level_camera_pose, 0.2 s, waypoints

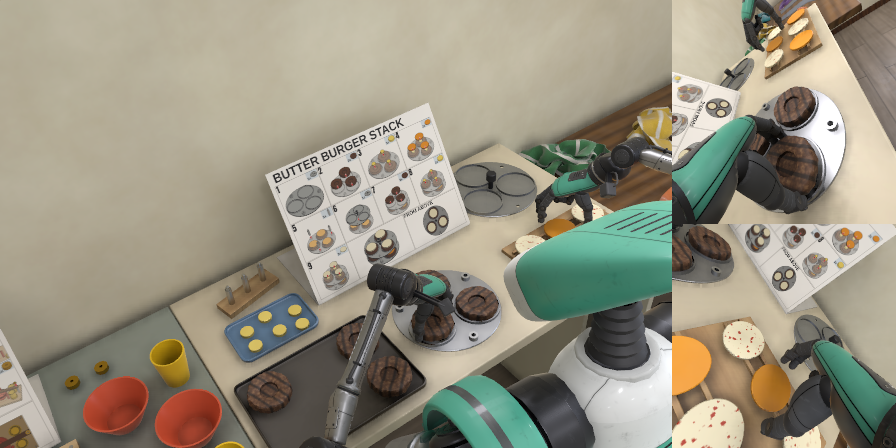R 401 992 1128, 1 100 0, -88 1 47, 80, tips 15 -1 124, 24 94 126, 6 94 125, -10 40 66, -22 39 60. L 81 1014 884, 0 100 0, -62 0 -79, 75, tips 15 0 125, 24 -90 125, 6 -90 125, -10 -42 56, -22 -42 50. Base. Camera 1038, -7 64 76, 99 11 0
R600748532501600500412501547080t500500500i500500500m500500500r500500500l500500500 L520753471500600500438500421075t500500500i500500500m500500500r500500500l500500500 B500500500

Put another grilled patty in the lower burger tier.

R600748532500600500412500547080l501500500 L520753471500600500439500420061t500495501i500502501m500503500
